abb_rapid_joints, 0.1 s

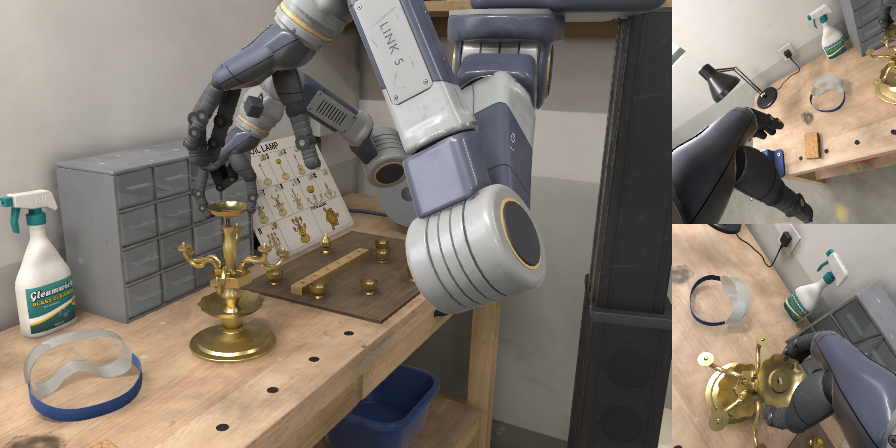R joints 0 53 -46 85 22 -97 38, 525 28 253, -13 0 -99, 97 20 -13, 56, tips 15 12 124, 23 84 125, 6 81 125, -10 42 56, -22 42 51. L joints -92 -66 147 124 82 -115 15, 322 374 413, 0 0 -100, -100 0 0, 96, tips 15 12 123, 21 -106 124, 4 -106 125, -13 -107 122, -28 -104 102. Torso joints 761. Base. Camera 47 1016 536, 27 -92 -28, -96 -28 0
T_ROB_R: MoveAbsJ [0.2,53.0,-45.7,85.1,22.2,-96.8,37.8], vmax, fine, tool0;
T_ROB_R: g_MoveTo 55.8;
T_ROB_R: Set_thumb [15.3,12.0,124.1];
T_ROB_R: Set_index [23.4,84.5,125.2];
T_ROB_R: Set_middle [6.4,81.2,124.6];
T_ROB_R: Set_ring [-9.8,42.5,56.0];
T_ROB_R: Set_little [-22.1,41.8,51.2];
T_ROB_L: MoveAbsJ [-92.2,-66.0,147.2,123.5,81.6,-115.1,15.3], vmax, fine, tool0;
T_ROB_L: g_MoveTo 96.0;
T_ROB_L: Set_thumb [15.0,12.0,123.1];
T_ROB_L: Set_index [21.1,-105.7,124.2];
T_ROB_L: Set_middle [4.0,-106.2,125.3];
T_ROB_L: Set_ring [-12.5,-106.9,121.5];
T_ROB_L: Set_little [-28.1,-104.4,102.2];
Set_torso [760.6];
Set_base [0.0,0.0,0.0];

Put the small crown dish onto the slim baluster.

T_ROB_R: MoveAbsJ [0.2,52.7,-45.7,85.0,22.1,-96.3,37.7], vmax, fine, tool0;
T_ROB_R: g_MoveTo 41.0;
T_ROB_R: Set_thumb [16.0,21.9,123.2];
T_ROB_R: Set_index [22.7,77.4,125.1];
T_ROB_R: Set_middle [6.5,79.1,124.6];
T_ROB_R: Set_ring [-9.9,42.2,56.0];
T_ROB_R: Set_little [-21.5,41.0,51.1];
Set_base [-0.3,-0.1,0.0];
